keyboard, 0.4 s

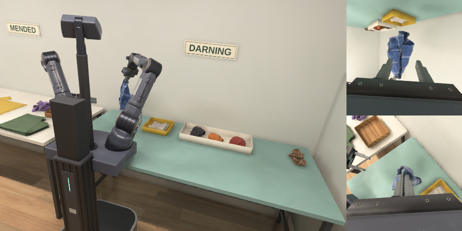R -323 436 1630, -38 82 44, 76 0 66, 2. L -556 604 1586, 93 18 33, -33 0 94, 55. Base. Camera 861, 3 40 92, 100 -8 0

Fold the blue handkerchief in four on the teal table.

R> a2 s2 e13 z2
